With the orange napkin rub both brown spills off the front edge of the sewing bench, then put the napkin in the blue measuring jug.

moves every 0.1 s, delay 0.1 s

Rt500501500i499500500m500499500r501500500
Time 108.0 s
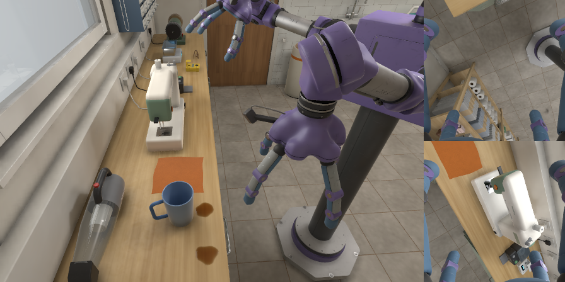C539 R500570471444582486457486589195t500390679i609500679m500609679r391500679 L542601335500600500459500591195t500610679i610500679m500390679r390500679

R495503494498499499500t500512500i488500500m500488500r512500500
R488509485494497497500
R480515476490495494500t500510499i489500499m500489499r511500499
R474520468487494493500t500506499i490500499m500490499r510500499
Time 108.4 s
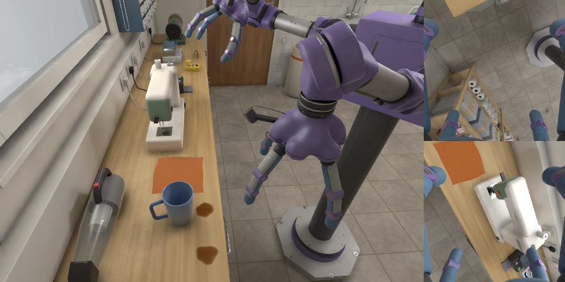C539 R496573467447582480454492588177t500402679i598500679m500598679r402500679 L542601335500600500459500591195t500610679i610500679m500390679r390500679

R471523463486494493500t500505500i489500500m500489500r511500500
R471524461485493493500t500506500i488500500m500488500r512500500
R471525461484493492500t500507500i487500500m500487500r513500500
R472526463484494492500t500508500i488500500m500488500r512500500
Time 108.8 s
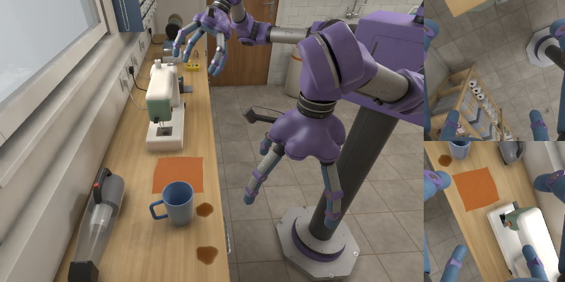C539 R483584449462580455445520581153t500410679i583500679m500583679r417500679 L542601335500600500459500591195t500610679i610500679m500390679r390500679

R474527465483495493500t500508500i488500500m500488500r512500500
R476527467483495494500t500509500i488500500m500488500r512500500
R479526472482496494500t500509500i495500500m500495500r505500500
R480527475481497494500t500510500i495500500m500495500r505500500
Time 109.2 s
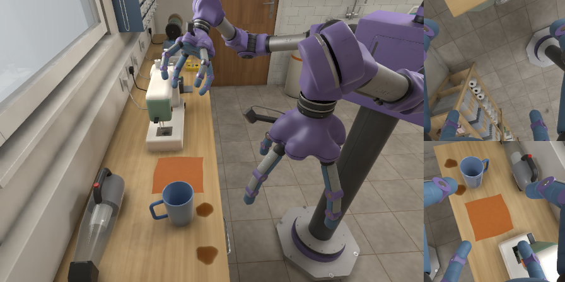C539 R474595436472572436443541571131t500420679i570500679m500570679r430500679 L542601335500600500459500591195t500610679i610500679m500390679r390500679

R483527480481498495500t500510500i496500500m500496500r504500500
R486526483481499495500t500505500i499500500m500499500r501500500
R489525486481500495500t500507500i488500499m500488499r512500499
R492525488481502495500i498500500m500498500r502500500
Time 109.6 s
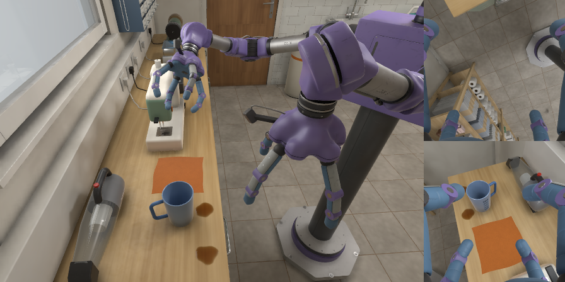C539 R467606427480553418445564555118t500430679i567500679m500567679r433500679 L542601335500600500459500591195t500610679i610500679m500390679r390500679

R495525491481504496500t500508500i489500499m500489499r511500499
R497524493482505495500t500501500i504500500m500504500r496500500
R500523494483506495500
R502522495483508495500m500506501
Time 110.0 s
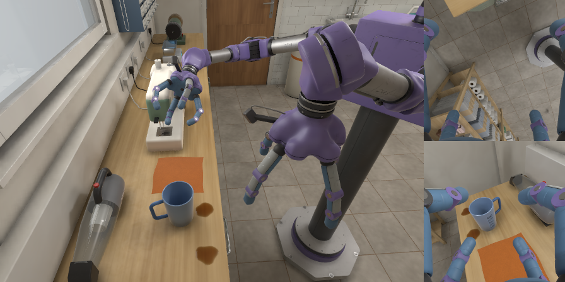C539 R465615423478531408453580538106t500436679i561500678m500561678r439500678 L542601335500600500459500591195t500610679i610500679m500390679r390500679

R504520498485510495500
R505519500487512494500
R505520500489514495500
R505523501491517496500
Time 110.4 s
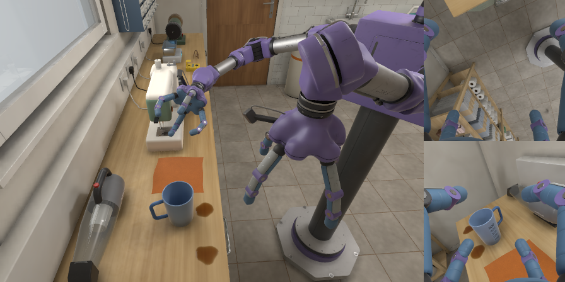C539 R467624422464513408465590526112t500434679i565500678m500566679r435500678 L542601335500600500459500591195t500610679i610500679m500390679r390500679

R505522502494516498500
R506515503495512499500
R506510503495510500500
R506510504496509500500
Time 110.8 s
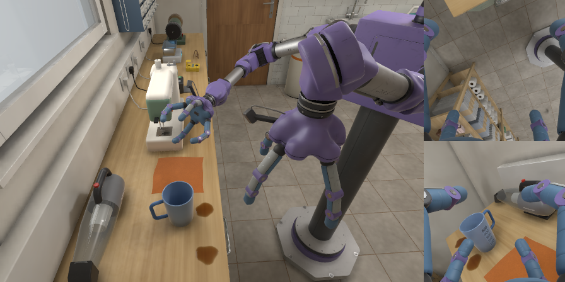C539 R468632423444505417473593524112t500434679i566500678m500566679r435500678 L542601335500600500459500591195t500610679i610500679m500390679r390500679

R507510507496511498500
R508510510495515495500
R508509511495516492500
R507508510497514489500
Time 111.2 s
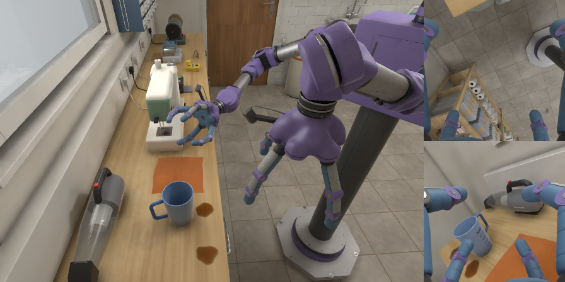C539 R471636427429504429484596521112t500434679i566500678m500566679r435500678 L542601335500600500459500591195t500610679i610500679m500390679r390500679

R504507508498513487500
R503506506498513486500
R503505504499512485500
R503505503501511484500
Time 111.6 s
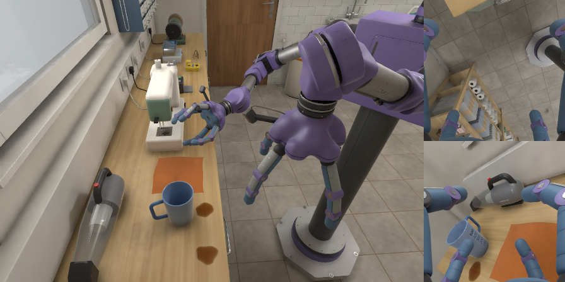C539 R472639430420515442505598519112t500434679i566500678m500566679r435500678 L542601335500600500459500591195t500610679i610500679m500390679r390500679

R502505502501510484500
R502505501502510484500
R502505500503509483500
R502504498503508483500
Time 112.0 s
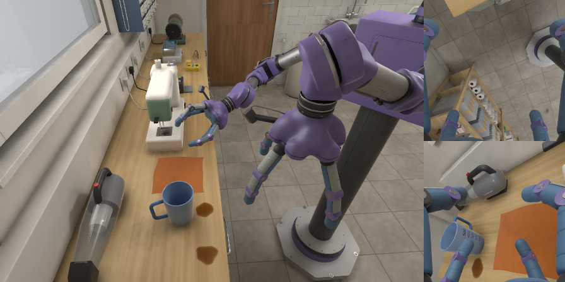C539 R473642432419538456534592518112t500434679i566500678m500566679r435500678 L542601335500600500459500591195t500610679i610500679m500390679r390500679

R501504498503508483500
R501504498504507482500
R501504497504506482500
R500504497505505482500
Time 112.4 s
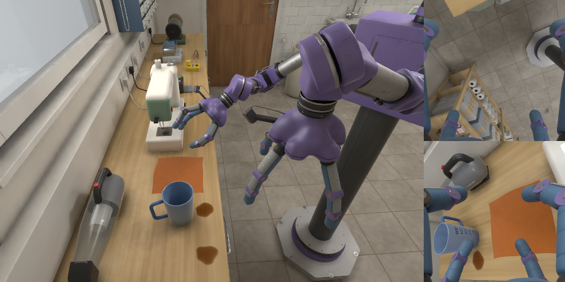C539 R474645431428560465558579517112t500434679i566500678m500566679r435500678 L542601335500600500459500591195t500610679i610500679m500390679r390500679

R500504497505505482500
R501504496505505482500
R501504495506504483500
R501503495506503483500
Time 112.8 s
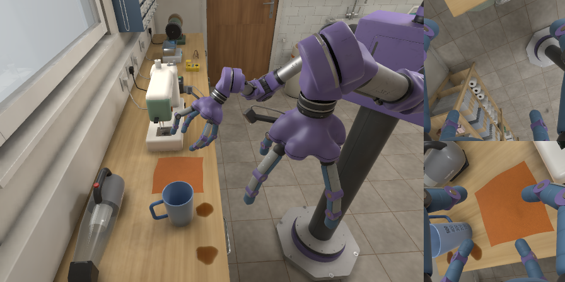C539 R475647429443577473576563518112t500434679i566500678m500566679r435500678 L542601335500600500459500591195t500610679i610500679m500390679r390500679

R501504495506503482500
R501504495506503483500
R501503495506502486500
R501502496505501490500
